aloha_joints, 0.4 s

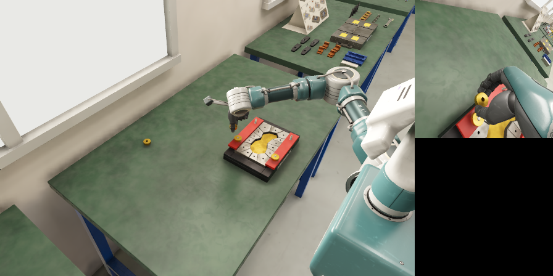R joints 92 56 -100 102 54 -94 109, 566 -308 950, -1 0 -100, 48 -88 -1, 22, tips 14 29 124, 24 65 125, 6 66 125, -10 43 56, -22 42 51. Torso joints 691. Base. Camera 131 436 1696, 43 -58 -69, -79 -62 2
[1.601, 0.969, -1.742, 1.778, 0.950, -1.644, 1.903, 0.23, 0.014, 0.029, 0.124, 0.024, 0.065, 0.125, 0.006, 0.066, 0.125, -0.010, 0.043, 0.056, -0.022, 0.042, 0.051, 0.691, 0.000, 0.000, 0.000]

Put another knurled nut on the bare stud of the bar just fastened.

[1.609, 1.163, -1.751, 1.789, 0.909, -1.536, 1.750, 0.07, 0.018, 0.054, 0.115, 0.022, 0.053, 0.121, 0.006, 0.053, 0.120, -0.010, 0.043, 0.056, -0.021, 0.041, 0.052, 0.691, 0.000, 0.000, 0.000]
